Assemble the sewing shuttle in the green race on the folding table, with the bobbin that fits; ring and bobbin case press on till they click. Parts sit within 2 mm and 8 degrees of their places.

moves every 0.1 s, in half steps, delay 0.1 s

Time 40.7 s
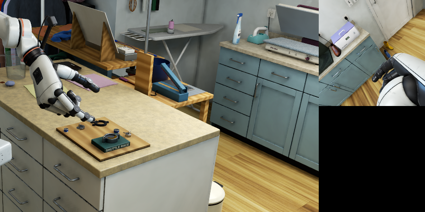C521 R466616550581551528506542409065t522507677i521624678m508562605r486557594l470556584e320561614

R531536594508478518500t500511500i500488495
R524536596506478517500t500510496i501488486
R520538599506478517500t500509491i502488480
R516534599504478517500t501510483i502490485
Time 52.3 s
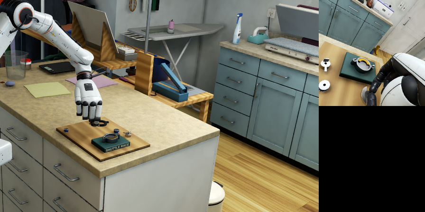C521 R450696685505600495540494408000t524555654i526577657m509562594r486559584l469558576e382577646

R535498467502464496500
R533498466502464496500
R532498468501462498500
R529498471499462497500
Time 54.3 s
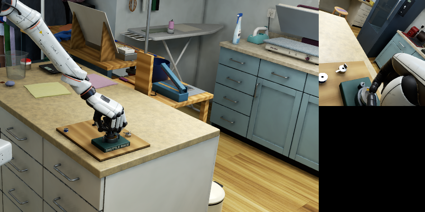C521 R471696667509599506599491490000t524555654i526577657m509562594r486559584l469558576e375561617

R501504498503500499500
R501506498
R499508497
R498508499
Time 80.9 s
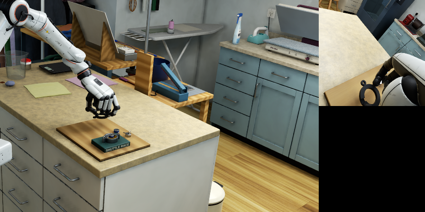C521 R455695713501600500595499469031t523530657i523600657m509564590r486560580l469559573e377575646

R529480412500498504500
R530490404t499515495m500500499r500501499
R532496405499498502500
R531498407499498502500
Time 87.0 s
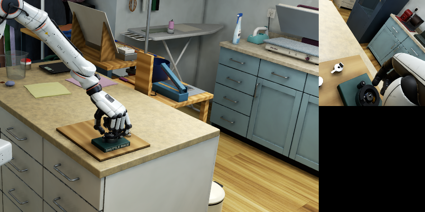C521 R471696668498600500596501473037t521526665i522606665m509562600r486558589l469556581e379564622

R540492551500518496500t502513491i502489492
R548502563499526493500t502510495i502490496m500500501
R546502562497530490500t501506498i501491499
R540502555496532490500i501489500
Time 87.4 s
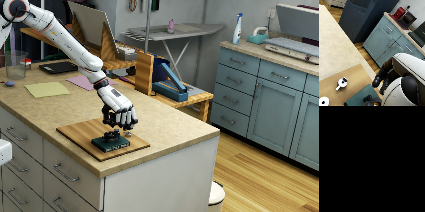C521 R478694677501600500592499460019t524538655i524595657m509562606r486557594l470555585e384569630

R532506543496532490500t500503500i500495500
R519512527497522492500t500507500i501495500
R509514515498512495500t499499500i500499499
R504508506t500502498i501493497m500500498r500501498l500501498
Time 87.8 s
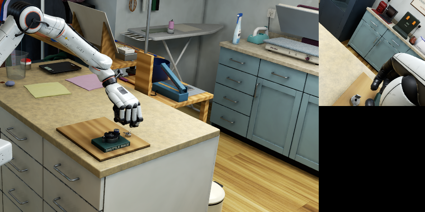C521 R486695687507600495580492441010t524543655i525587657m509562605r486557594l470555585e391580641

Rt500500501i500498500m500500501r499500500l500501500
R499498497t500505501m500500501
Rt500505501r500500501l500500501
Rt500503499i500498499
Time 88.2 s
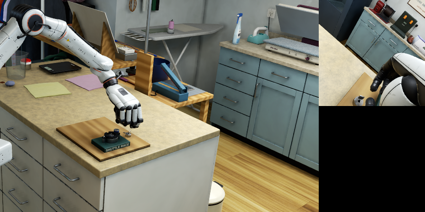C521 R487697688508600495579491440006t524545655i525584656m509561605r486557593l470556584e392581643

Rt501509496i501490496m500500497r500501497l501500497
Rt500501500i500499500m500501500r500500501l501500500
Rt500503499i500498499m500500499r500500499l501500500
Rt500497502i499505502m500500502r500500502l500500502
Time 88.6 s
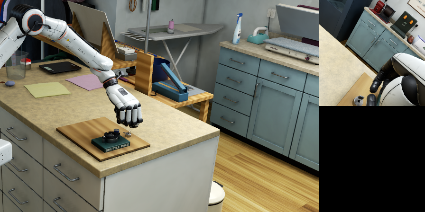C521 R487697688508600495579491440000t525552653i526578655m509562604r486557592l470556583e392581643

Rt500499501
hold
R498500499
R501508503
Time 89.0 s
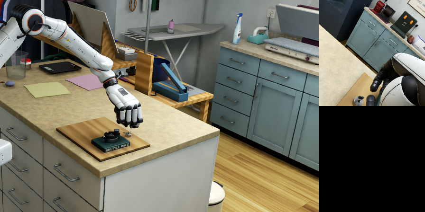C521 R487697688508600495579491440001t524550654i526583656m509562605r486557594l470556585e392581643

R504518506
R506522507
R504520506502498501500
R503516503
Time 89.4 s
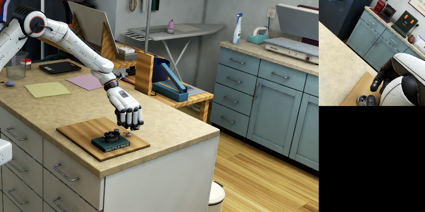C521 R487700689507600495579491440001t524550654i525583656m509562605r486557594l470556585e394584645

R500514500
R500510500
R498506499
hold
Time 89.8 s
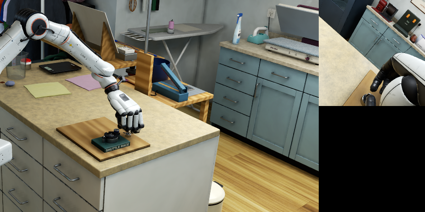C521 R488704690507600496580492440001t524550654i525583656m509562605r486557594l470556585e395586646

hold
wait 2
Rt500503500i500498500
Rt500505500i501495500
Rt500505500
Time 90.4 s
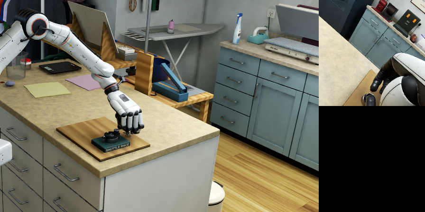C521 R488704690507600496580492440000t524551654i526583656m509562605r486557594l470556585e395586646

Rt500504500i501495500
Rt500503500i500495500
Rt500503500
Rt500502498i500497498m500500499r500500499l500500499
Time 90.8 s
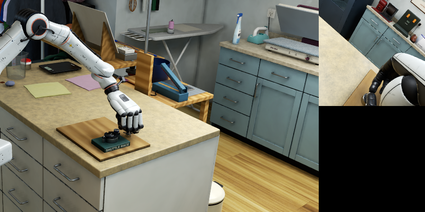C521 R488704690507600496580492440000t525556655i527577657m509561605r486557594l470556585e395586646

Rt501510494i502490493m500500496r500500496l500500497
Rt503518489i504483488m500499495l501500496
Rt503519489i504482488m500500495r500500496l501501496
Rt503520489i504481488m500500495r500500496l501501496
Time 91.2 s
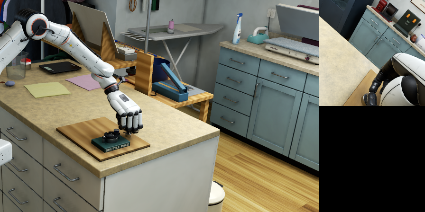C521 R488704690507600496580492440000t524557654i526576656m509561602r486557591l470556582e395586646

R500494500m500500495r500500496
R500492500m500500496r500501496l501501497
R499488497m500500496r500501496l500501497
R499486497m500500496r500501496l500501497
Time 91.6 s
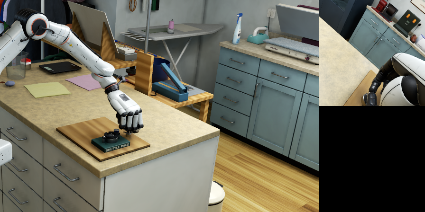C521 R488703690507600496580492441000t525557654i527576656m509561596r486557586l470557578e395585646

hold
R498496499m500501497r499501497l500501497
hold
hold
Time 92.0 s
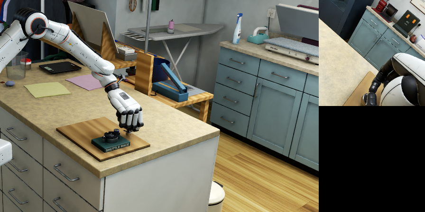C521 R488702690507600496580492440000t525557654i527576656m510562591r486558582l469558574e394585645

R497478497500502500500m500502498r500502498
R493454491500506500500
R479438472500514500500
R464442451500522500500
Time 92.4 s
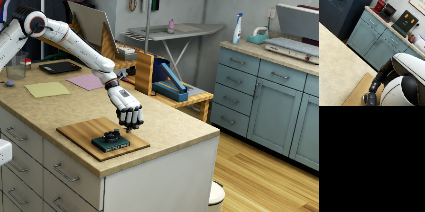C521 R488697689507600496579492439000t525557654i527576656m509564589r486560580l469559573e393583644

R451460430500526500500
R444482421497526501500
R449496428497526501500
R458502440497526501500
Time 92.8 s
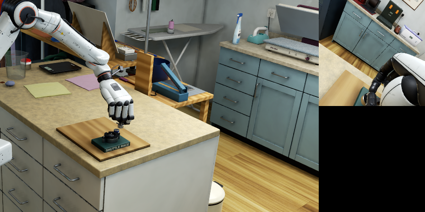C521 R478689676507600495567492426000t525557654i527576656m509564589r486560580l469559573e387574637

R468506457497520501500
R481510473499512502500
R491508485499506502500
hold
